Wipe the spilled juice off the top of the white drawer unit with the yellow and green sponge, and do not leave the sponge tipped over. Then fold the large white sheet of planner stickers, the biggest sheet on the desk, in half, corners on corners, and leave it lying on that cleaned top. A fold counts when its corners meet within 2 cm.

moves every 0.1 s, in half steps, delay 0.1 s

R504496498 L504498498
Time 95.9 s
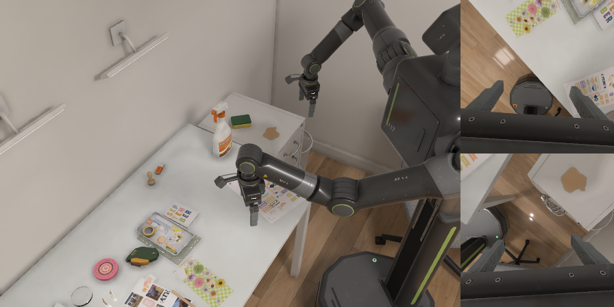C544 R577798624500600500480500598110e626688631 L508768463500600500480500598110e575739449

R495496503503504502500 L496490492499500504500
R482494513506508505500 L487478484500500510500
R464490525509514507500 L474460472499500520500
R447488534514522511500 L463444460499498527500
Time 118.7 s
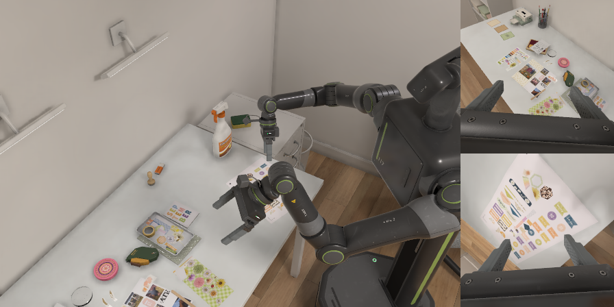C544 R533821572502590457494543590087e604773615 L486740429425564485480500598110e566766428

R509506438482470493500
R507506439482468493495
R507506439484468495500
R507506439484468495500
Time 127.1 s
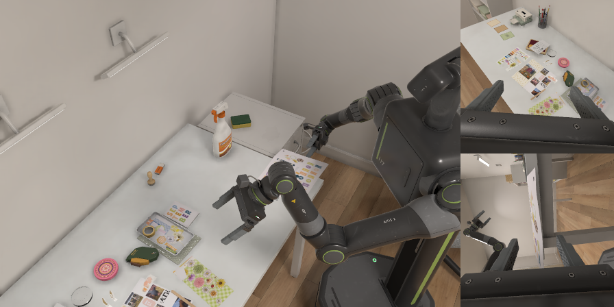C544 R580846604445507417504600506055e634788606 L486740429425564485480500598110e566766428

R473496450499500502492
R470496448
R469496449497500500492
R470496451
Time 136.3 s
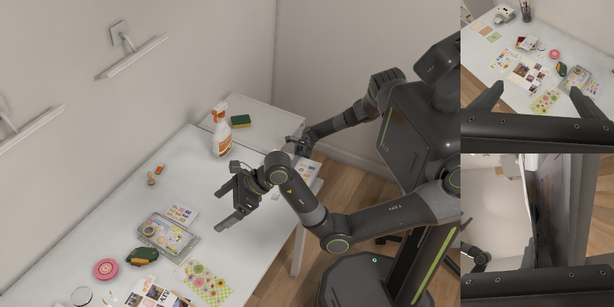C544 R558840572449516415508599514001e634781597 L485734435429571496501507600110e568753429

R503500500529500482500 L501536524495526491500
R501498498532500482500 L501536524497526490500
R501498498533500481500 L503536522497526490500
R501498498531500481500 L504538521496526492497
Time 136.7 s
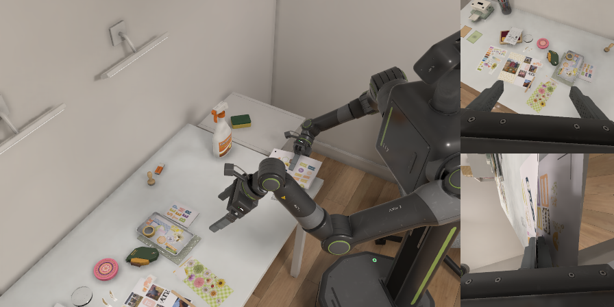C544 R558841572453542422521591536002e641775603 L485743440435576507521509597110e569755429

R496498492528498484500 L504538524498526493500
R491498483523496487500 L506536525498524493496
R481498467513492493500 L507534523499526494500
R470500451505488497500 L508534525499526494500
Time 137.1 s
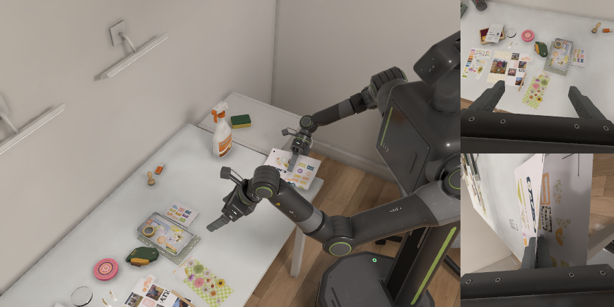C544 R556840570460560431529580553002e642771606 L485751446442580517540510591106e570757429

R467500443501486498500 L510536523499526494500
R467498443501486498500 L511536524502526494500
R468498444500488500500 L513534526504526495500
R467500443502488501500 L513532526502526497500
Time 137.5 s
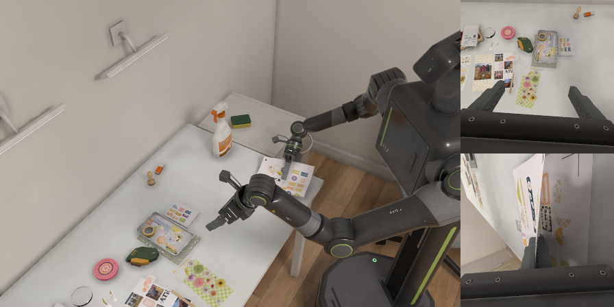C544 R548840558468561428525579556002e635778601 L487760452450582529558507581106e571759429

R465500444502486501500 L514532527502526497500
R465498444501486498500 L514534527504528498497
R467500445501488498500 L516532525504528498500
R467500445500488500500 L517530524507526498500
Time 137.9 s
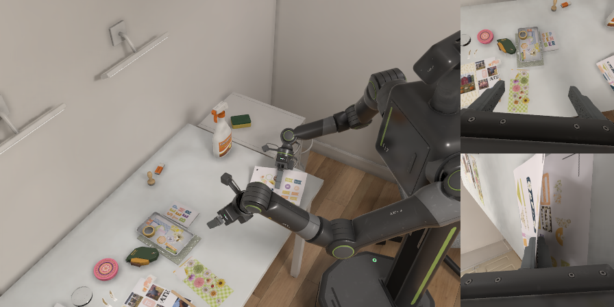C544 R540840545475561425519579558002e625785593 L489768458459582540574504567106e573762430

R465498444500486500500 L519530528508526499500
R467498445502486501500 L520530526507526501500
R468498444502486501500 L520528526507526501500
R468500444503486500500 L520528526510524500500
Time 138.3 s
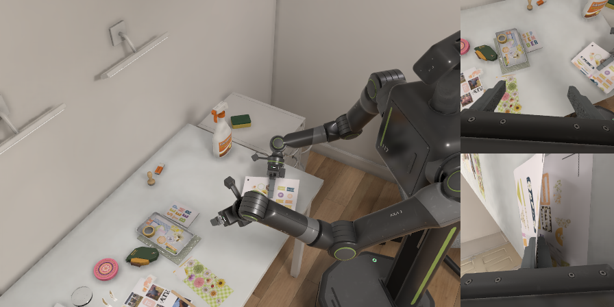C544 R532840533483561423513579560002e615790583 L493775464469580552586501551103e575764430

R465500444501488498500 L522526527512524502500
R465498444500488500500 L523526526510524503497
R467498445502488501500 L523524526510524503500
R467498445502486501500 L523524526513524503500
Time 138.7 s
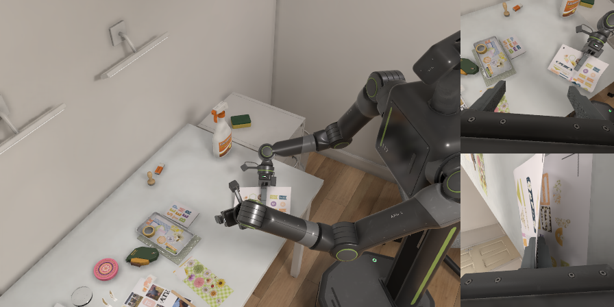C544 R524840521491561421507579561002e603792573 L497781470479575563594499534103e577766431

R467498445502486501500 L523524526515522504500
R467500445503488500500 L524524524513520506500
R467500445501488498500 L527528527512518504500
R467498445500488500500 L526530528510514503500
